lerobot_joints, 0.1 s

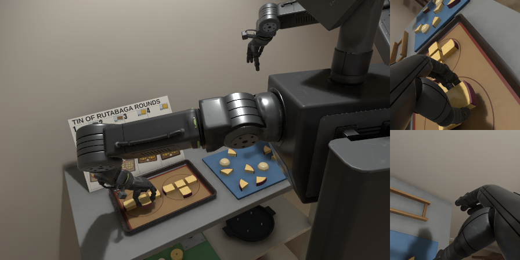R joints 123 13 -110 88 86 -69 77, 568 22 430, 0 0 -100, 100 0 0, 81, tips 13 -10 103, 18 89 104, 3 90 105, -11 90 102, -24 88 86. L joints 27 85 -74 81 149 -43 -112, 331 474 48, 1 0 -100, -44 90 0, 31, tips 12 -18 104, 20 -61 105, 5 -62 105, -9 -36 47, -18 -35 43. Torso joints 864. Base. Camera -439 359 781, 85 -9 -51, -14 -99 -6
{"right_j1.pos": 122.7, "right_j2.pos": 12.6, "right_j3.pos": -110.2, "right_j4.pos": 88.2, "right_j5.pos": 86.1, "right_j6.pos": -68.8, "right_j7.pos": 77.1, "right_grip.pos": 100, "right_thumb_x.pos": 12.5, "right_thumb_y.pos": -10.4, "right_thumb_z.pos": 103.3, "right_index_x.pos": 17.7, "right_index_y.pos": 89.0, "right_index_z.pos": 104.3, "right_middle_x.pos": 3.3, "right_middle_y.pos": 89.6, "right_middle_z.pos": 105.3, "right_ring_x.pos": -10.5, "right_ring_y.pos": 89.9, "right_ring_z.pos": 102.2, "right_little_x.pos": -23.7, "right_little_y.pos": 87.8, "right_little_z.pos": 85.8, "left_j1.pos": 26.5, "left_j2.pos": 85.1, "left_j3.pos": -73.8, "left_j4.pos": 81.0, "left_j5.pos": 148.7, "left_j6.pos": -43.1, "left_j7.pos": -112.5, "left_grip.pos": 38, "left_thumb_x.pos": 12.0, "left_thumb_y.pos": -18.0, "left_thumb_z.pos": 104.5, "left_index_x.pos": 19.7, "left_index_y.pos": -60.6, "left_index_z.pos": 105.3, "left_middle_x.pos": 5.2, "left_middle_y.pos": -62.4, "left_middle_z.pos": 105.4, "left_ring_x.pos": -8.9, "left_ring_y.pos": -35.7, "left_ring_z.pos": 46.9, "left_little_x.pos": -18.3, "left_little_y.pos": -34.6, "left_little_z.pos": 43.0, "t1.pos": 863.6, "forward.pos": 0.0, "left.pos": 0.0, "turn_left.pos": 0.0}

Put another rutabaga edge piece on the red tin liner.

{"right_j1.pos": 122.6, "right_j2.pos": 12.6, "right_j3.pos": -110.2, "right_j4.pos": 88.2, "right_j5.pos": 86.1, "right_j6.pos": -68.8, "right_j7.pos": 77.1, "right_grip.pos": 100, "right_thumb_x.pos": 12.5, "right_thumb_y.pos": -10.3, "right_thumb_z.pos": 103.3, "right_index_x.pos": 17.8, "right_index_y.pos": 89.0, "right_index_z.pos": 104.3, "right_middle_x.pos": 3.3, "right_middle_y.pos": 89.6, "right_middle_z.pos": 105.3, "right_ring_x.pos": -10.6, "right_ring_y.pos": 89.9, "right_ring_z.pos": 102.2, "right_little_x.pos": -23.7, "right_little_y.pos": 87.8, "right_little_z.pos": 85.8, "left_j1.pos": 25.4, "left_j2.pos": 82.0, "left_j3.pos": -74.0, "left_j4.pos": 77.2, "left_j5.pos": 149.9, "left_j6.pos": -43.1, "left_j7.pos": -114.0, "left_grip.pos": 20, "left_thumb_x.pos": 12.1, "left_thumb_y.pos": -32.2, "left_thumb_z.pos": 101.5, "left_index_x.pos": 19.5, "left_index_y.pos": -54.2, "left_index_z.pos": 104.1, "left_middle_x.pos": 4.9, "left_middle_y.pos": -53.5, "left_middle_z.pos": 103.1, "left_ring_x.pos": -9.1, "left_ring_y.pos": -36.0, "left_ring_z.pos": 46.6, "left_little_x.pos": -18.0, "left_little_y.pos": -34.6, "left_little_z.pos": 43.0, "t1.pos": 863.6, "forward.pos": 0.0, "left.pos": -0.1, "turn_left.pos": 0.0}
